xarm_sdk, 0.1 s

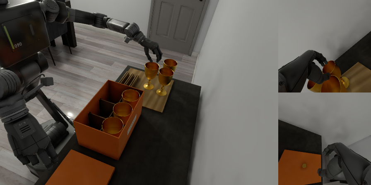R 579 -370 335, 0 0 -100, 94 -33 0, 52, tips 15 14 124, 24 80 125, 6 80 125, -10 40 66, -22 39 60. L 614 401 257, 43 -2 -90, -90 5 -43, 29, tips 15 -25 124, 24 -69 125, 6 -69 126, -10 -40 66, -21 -39 59. Base. Camera 887 -503 826, -27 69 -67, 90 43 9
right.set_servo_cartesian([579.3, -369.5, 334.8, 179.8, 0.0, 70.8])
right.set_gripper_position(458)
right.move_thumb(15.3, 13.5, 124.3)
right.move_index(23.6, 80.0, 125.4)
right.move_middle(6.1, 80.5, 125.2)
right.move_ring(-9.7, 40.0, 66.3)
right.move_little(-21.5, 39.0, 59.7)
left.set_servo_cartesian([613.7, 401.4, 256.7, -154.6, 0.4, -92.8])
left.set_gripper_position(256)
left.move_thumb(14.8, -25.0, 124.4)
left.move_index(23.7, -69.0, 125.3)
left.move_middle(6.1, -68.9, 125.6)
left.move_ring(-10.0, -40.0, 66.1)
left.move_little(-21.3, -39.0, 59.3)
base.move(0.0, 0.0, 0.0)

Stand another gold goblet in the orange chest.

right.set_servo_cartesian([579.3, -369.7, 334.7, 179.8, 0.0, 70.8])
right.move_thumb(15.3, 13.9, 124.3)
right.move_index(23.7, 79.3, 125.4)
right.move_middle(6.0, 80.1, 125.3)
right.move_ring(-9.7, 40.8, 66.3)
right.move_little(-20.5, 39.0, 59.7)
left.set_servo_cartesian([624.4, 461.1, 256.4, -154.1, -0.1, -93.3])
left.set_gripper_position(258)
left.move_thumb(15.2, -24.3, 124.4)
left.move_index(23.2, -68.4, 125.2)
left.move_middle(5.9, -68.9, 125.5)
left.move_ring(-10.2, -40.0, 66.5)
left.move_little(-21.1, -39.1, 59.4)
